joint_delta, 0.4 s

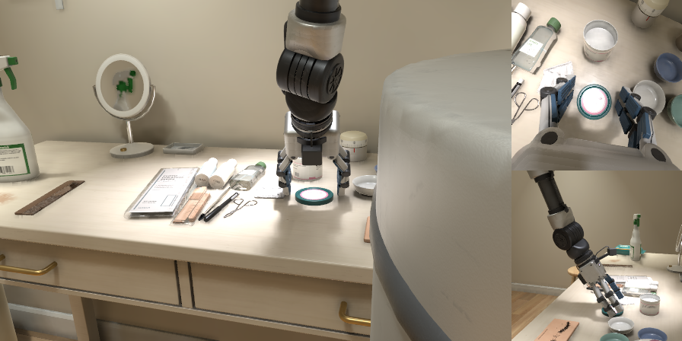R joints 14 71 89 -132 17 -28, 630 -202 32, 46 -33 -82, -59 -81 0, 85. Torso joints 131. Camera -1 234 313, 85 -43 -32, -46 -88 -5

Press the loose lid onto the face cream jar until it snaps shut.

R500506496495501504500
